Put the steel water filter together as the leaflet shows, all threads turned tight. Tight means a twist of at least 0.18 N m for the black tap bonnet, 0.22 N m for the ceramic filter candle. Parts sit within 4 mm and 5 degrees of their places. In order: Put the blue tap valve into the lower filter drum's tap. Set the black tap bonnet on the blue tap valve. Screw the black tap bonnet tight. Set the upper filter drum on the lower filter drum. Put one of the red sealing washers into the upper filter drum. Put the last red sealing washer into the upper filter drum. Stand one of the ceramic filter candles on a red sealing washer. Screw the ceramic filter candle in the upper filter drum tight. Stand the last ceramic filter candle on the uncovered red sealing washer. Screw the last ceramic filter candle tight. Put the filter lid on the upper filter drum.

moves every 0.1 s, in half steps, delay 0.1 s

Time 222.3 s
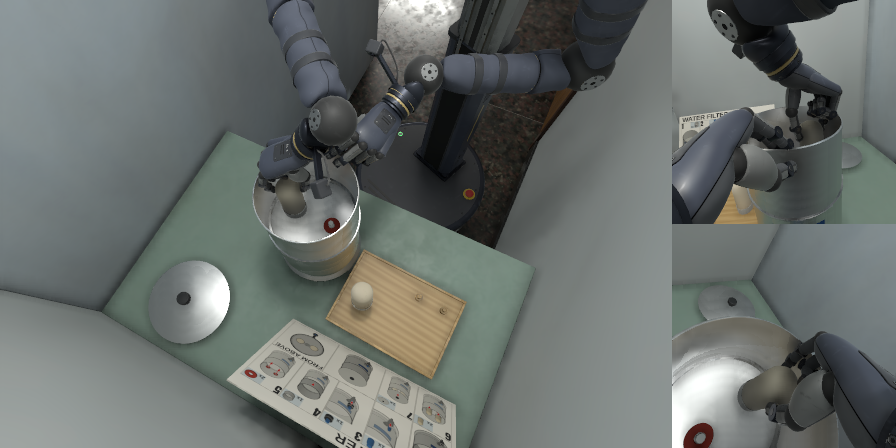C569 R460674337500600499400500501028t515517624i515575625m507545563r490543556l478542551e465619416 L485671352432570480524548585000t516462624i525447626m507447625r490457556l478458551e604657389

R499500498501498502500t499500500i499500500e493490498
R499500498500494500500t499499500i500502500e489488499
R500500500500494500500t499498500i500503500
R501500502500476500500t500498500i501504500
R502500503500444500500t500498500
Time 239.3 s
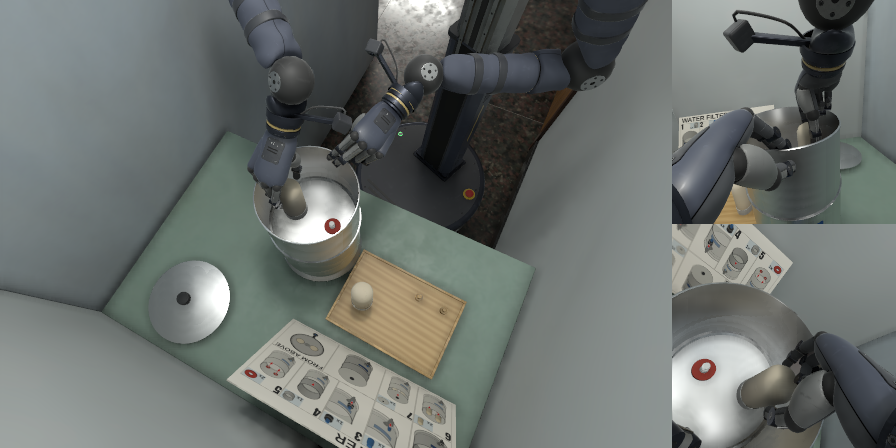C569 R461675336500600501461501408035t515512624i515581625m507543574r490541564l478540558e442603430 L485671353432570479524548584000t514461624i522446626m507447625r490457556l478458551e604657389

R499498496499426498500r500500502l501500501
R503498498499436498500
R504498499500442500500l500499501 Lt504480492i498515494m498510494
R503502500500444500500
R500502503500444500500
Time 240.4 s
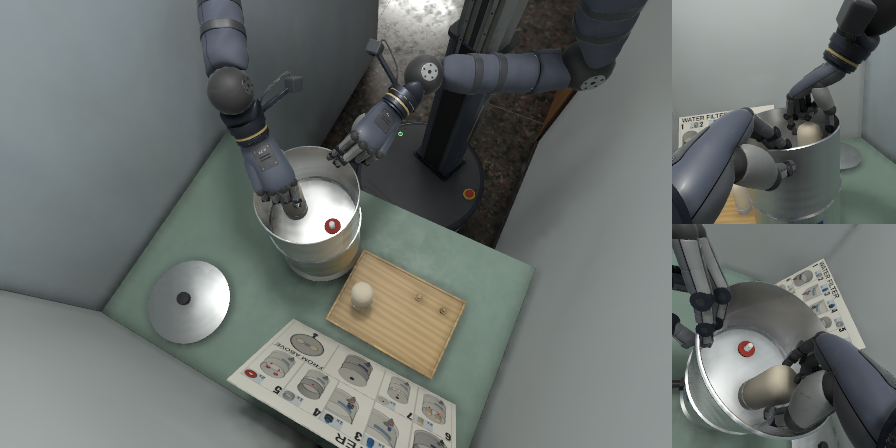C569 R461675336500600500547500412035t515512624i515581625m507543574r490540566l478539559e441602431 L485671352431570480524548584000t514461624i522446626m506446625r490457556l478458551e604657389

hold
R501498502
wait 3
Rt500505500i500495500
R500498497
Rt500505500i500495500
R502500499500502500500t500504500i500501500
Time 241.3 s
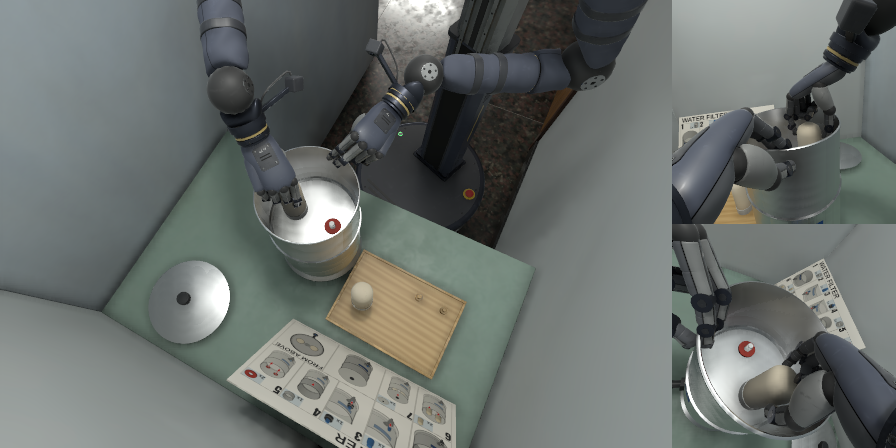C569 R461675336500600500547500412031t515515624i515578625m507543574r490540566l478539559e441602431 L485671352431570479524548584000t514461624i522446626m506446625r490457556l478458551e604657389

R501500502498504501500t501512498i501488498m500500499r500500499l501500499
R500500500498508501500t502526494i503474494m500500497r500500497l501500497
R500500497500526500500t504536489i505464488e492472499
R503498498501544502500m500500497r500500497l501500497e490468497
R503496498500554500500t504537488i504464488m500500497r500500497e494490505
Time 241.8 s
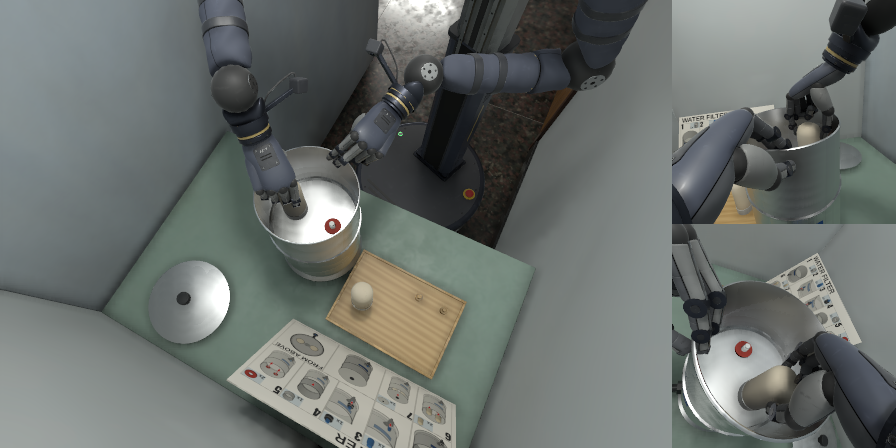C569 R461675336500600500538500408027t514518624i516575625m507543571r490540564l479539557e440599431 L485671353431570479524548584000t514461624i522446626m506446625r490457556l478458551e604657389

R500496497499560498500m500500497r500500497l500500498e499518511
R498496497500566500500t508537488m500500497r500500497l500500498
R499496498500572500500t512537488i491465487m500500497r500500497l500500498
R503496500500582500500t516536488i489465486m500500497l500501498
R505498504500594500500t518537487m500500497r500501498
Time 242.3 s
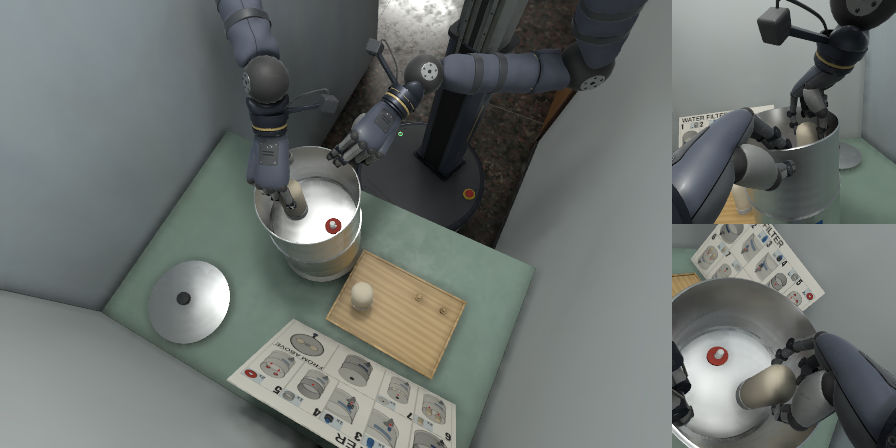C569 R460675336500600500482500402023t507519624i531572625m507543567r491540559l479539554e440602433 L485671353432570479524548584000t514461624i522446626m506447625r490457556l478458551e604657389

R504498505500606500500e545536457
R506500505500612500500t511538487i499464487m500501498r499501498l500501499 Lt503480492i498514495m499509495
R507500502501612502500
R506502498501610502500t504538488i497463486m500502499r499501499l500501499e583518424
R502502496501596502500t510538487i485463484r500502499l500501499e576500429
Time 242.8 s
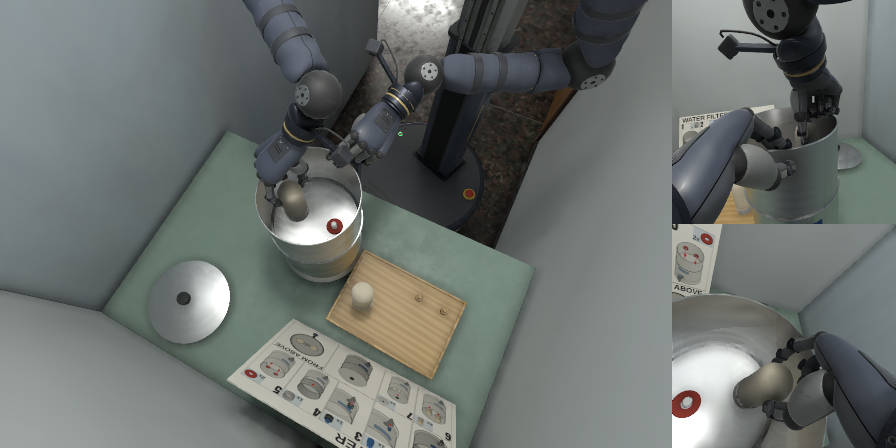C569 R461675337500600499409500458025t517518624i536572625m507544563r490541557l478541552e453612422 L485671353432570479524548584000t514460624i523445626m505447625r490457556l478458551e604657389

R497500500501556502500
R498500501502520499500t512538487i504466488
R497500502
R497500502500502500500t515538487
hold
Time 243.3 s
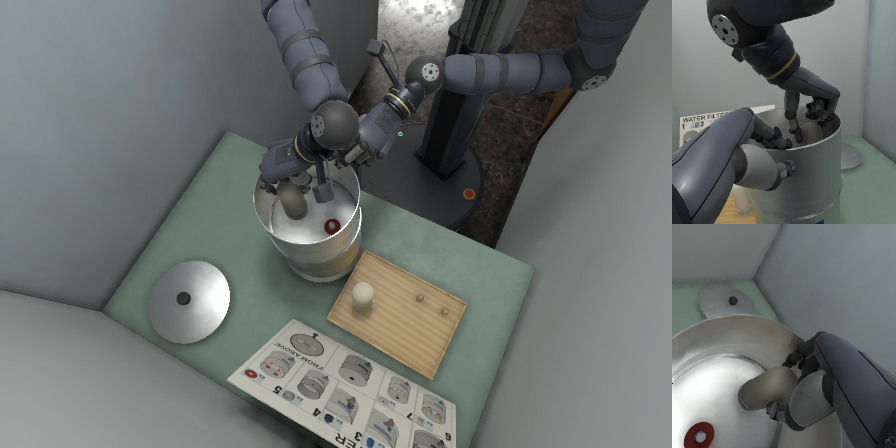C569 R461675336500600500400500500027t514518624i514575625m507545562r490543556l478542551e463612412 L485671352432570479523548584000t514460624i524445627m505446625r490457556l478458551e605657389

R502500499
R502500499500510500500
R500500500500526500500
R502500499500536500500
R502500499501528502500
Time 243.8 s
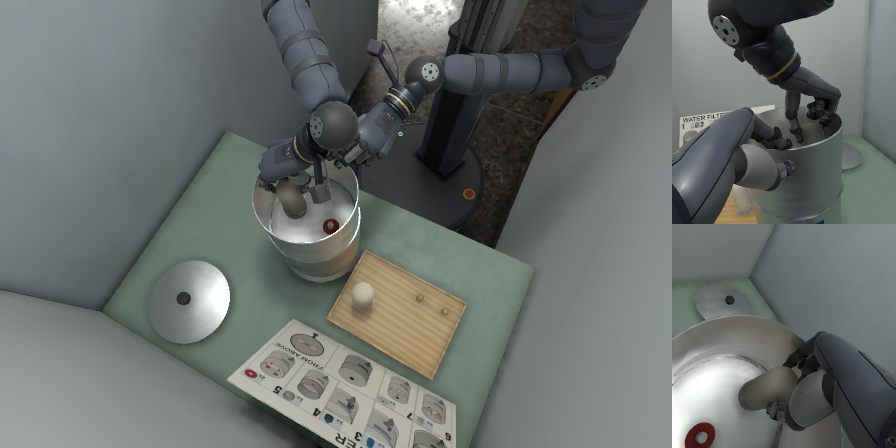C569 R461675336500600500400500506027t513518624i514575625m507545562r490543556l478542551e465612412 L485671352432570479523548584000t514460624i524445627m505446625r490457556l478458551e605657389

R503500500
hold
Rt519538487
Rt513526494i502476494
R502500499500502500500t503506499i500494499
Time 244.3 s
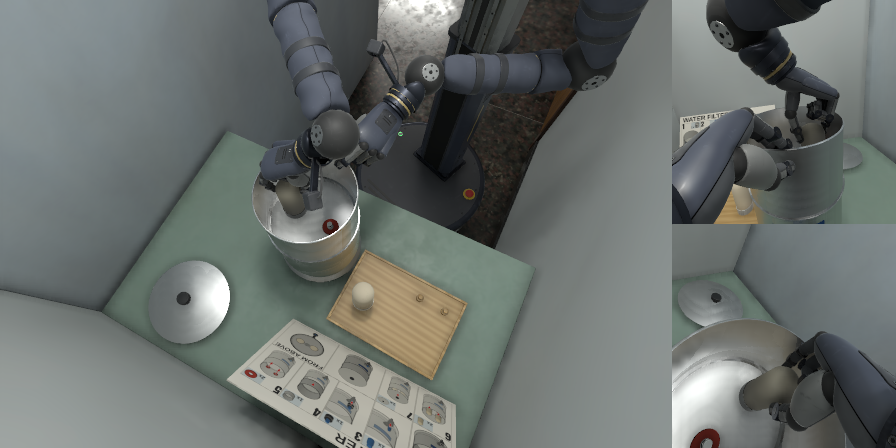C569 R461675336499600500401499516027t510518624i514576625m507545562r490543556l478542551e468612410 L485671352432570479523548585000t514460624i524445627m505446625r490457556l478458551e605657389

R502500499500500500500t500499500i500501500
R501500502500500500500t500497500i500502500
R501500502500492500500t501497500i500503500
R501500504500472500500t502494500i500504500m500500501r500500501l500500501
R501500504500450500500t503494500i500505500m500499505r500498504l500498504e452494532
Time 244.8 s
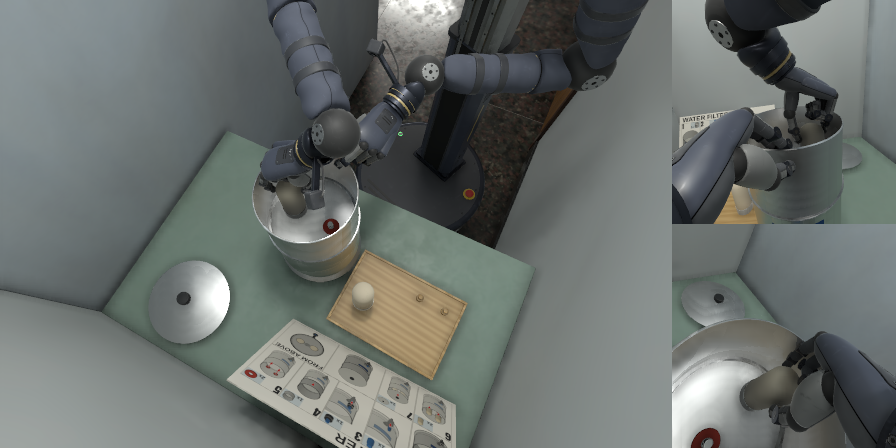C569 R461675336499600500401499512032t510516624i514580625m507545562r490543556l478542551e467613410 L485671352431570479524548585000t514460624i524445627m505446625r490457556l478458551e605657389

R500500503502434499500t504497500i501502500m500498507r500499503l501497504
R498500501502426499500t503500500i501499500m500498508r500498506l500499504
R499500498500424500500m500500506l501500502e443484547 Lt504481492i497516493
R498500497499432498500r500500504
R499500498499460498500t501501500m499500502r500500502l500500502
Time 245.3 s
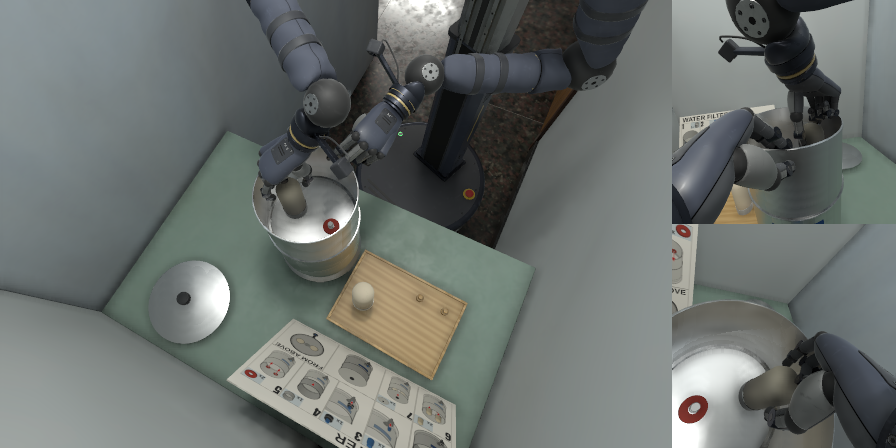C569 R461675336499600500411499454036t514511624i515582625m507543572r490540562l478540556e453610421 L485671352431570479524548585000t514460624i524446626m505446625r490457556l478458551e605657389

Rr500500502l500500502 Li496513495m500509495
Rm500500501r500500502
Rl500500502
Rr500500501
hold
